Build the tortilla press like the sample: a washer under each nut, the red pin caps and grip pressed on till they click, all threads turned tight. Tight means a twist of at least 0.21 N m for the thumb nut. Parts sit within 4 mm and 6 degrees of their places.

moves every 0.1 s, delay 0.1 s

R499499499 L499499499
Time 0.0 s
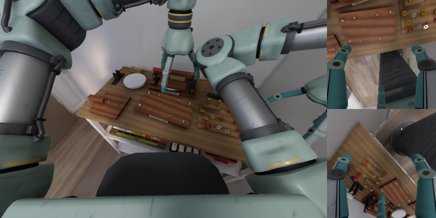C550 R587563293500600500400500498142t500418647i571541647m429541647e533534324 L507556338500600500600500502142t500582647i571459647m429459647e441511317

R506493492495504498500
R516483481488510496500
R529471468478519493500
R538460458471526490500
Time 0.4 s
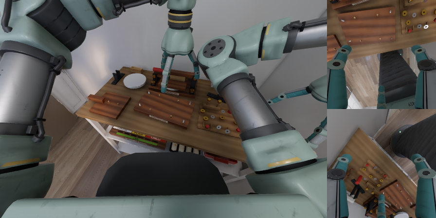C550 R589561290502600493400503503142t500418647i571541647m429541647e535534325 L507556338500600500600500502142t500582647i571459647m429459647e441511317

R540451452466531488500
R535443450463533486500
R526437452463534485500e567522499
R517433456463535484500
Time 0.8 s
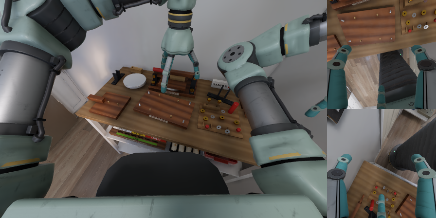C550 R601546275506590458407521531142t500418647i571541647m429541647e552539327 L507556338500600500600500502142t500582647i571459647m429459647e441511317

R507430462464535483500
R500429469464535482500
R491429476464535481500
R484429483465536480500e556511482
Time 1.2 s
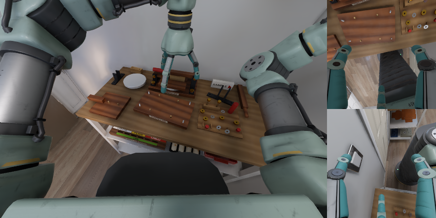C550 R604525263498567426429551548142t500418647i571541647m429541647e572544325 L507556338500600500600500502142t500582647i571459647m429459647e441511317

R478431491466536479500
R472434499466536478500
R467439507466535478500 L499499498
R462443515467535478500
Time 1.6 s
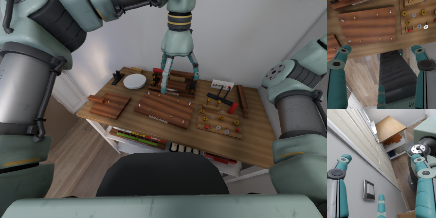C550 R597504260478539411463582545142t500418647i571541647m429541647e589547319 L507557338500600500600500502142t500582647i571459647m429459647e440511317

R458449523468535477500
R456455530468536476500
R455464536469536475500
R454471542469536475500
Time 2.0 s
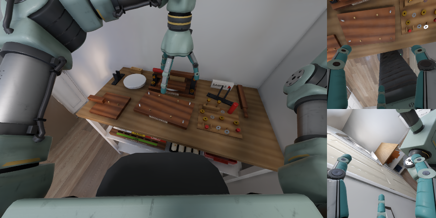C550 R584487268452517414499598520142t500418647i571541647m429541647e601546312 L507557338500600500600500502142t500582647i571459647m429459647e440512317

R453481547471536474500
R453490551472536473500
R453500553473535471500
R454509554474535470500
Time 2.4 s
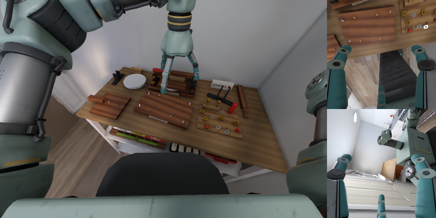C550 R569482283426511434528595484142t500418647i571541647m429541647e610543305 L507557338500600500600500502142t500582647i571459647m429459647e440512318

R456520554476535468500
R457529552479534466500
R459539547482533463500
R460547541485531460500
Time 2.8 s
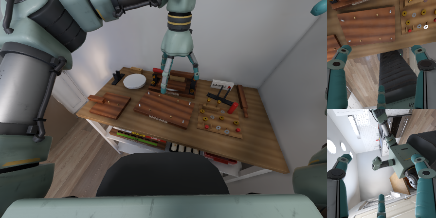C550 R555488301412525459545573448142t500418647i571541647m429541647e614539300 L507557338500600500600500502142t500582647i571459647m429459647e440512318

R463555532489528457500
R466560523493525454500
R471562512497521452500
R476562503501517450500
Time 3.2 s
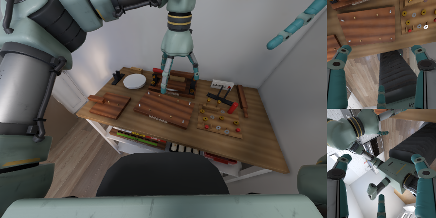C550 R544506312423560479553542426142t500418647i571541647m429541647e615532299 L507557338500600500600500502142t500582647i571459647m429459647e440512317

R483560493504513449500
R491557486507509448500
R499550481509506451500e483456492
R505542479510503455500e484454487
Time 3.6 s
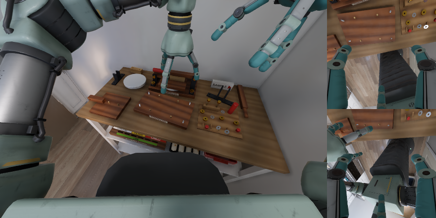C550 R541527311464593491557514419142t500418647i571541647m429541647e611521299 L507557338500600500600500502142t500582647i571459647m429459647e440511317

R507530483508502466500e487462486
R506517488505501479500
R503507494
hold
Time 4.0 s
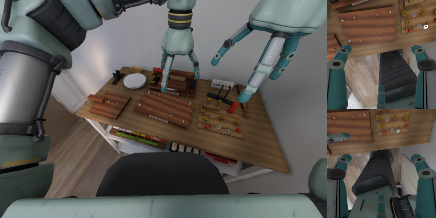C550 R544535307498600499558500418142t500418647i571541647m429541647e607508295 L507556338500600500600500502142t500582647i571459647m429459647e441511317

hold
hold
hold
hold
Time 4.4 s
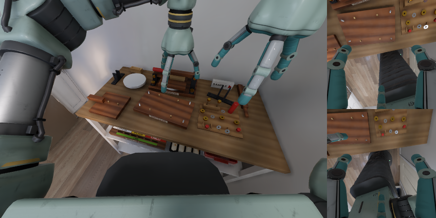C550 R544536307500600499558500418142t500418647i571541647m429541647e606507294 L507556338500600500600500502142t500582647i571459647m429459647e441511317

hold
R497498497
R497498497
R496498497
